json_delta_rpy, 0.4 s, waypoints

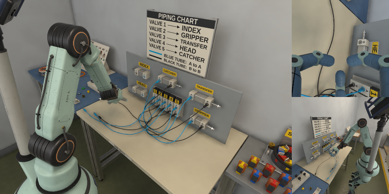R 454 231 162, 59 50 -64, 81 -31 50, 25, tips 0 -20 133, 18 10 133, -18 10 132. Base. Camera -125 -561 799, 61 58 -55, 69 -72 0

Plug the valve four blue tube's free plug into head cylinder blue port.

{"arm": {"position": {"x": -88.3, "y": 78.9, "z": -62.8}, "rotation": {"roll": -5.1, "pitch": 11.1, "yaw": 22.3}, "grip": 0.18, "thumb": {"thumb_x": 0.0, "thumb_y": -0.7, "thumb_z": 0.0}, "index": {"index_x": 0.1, "index_y": 0.1, "index_z": -0.1}, "middle": {"middle_x": -0.1, "middle_y": 0.0, "middle_z": -0.1}}, "base": {"forward": -0.1, "left": 0.0, "turn_left": 0.0}}
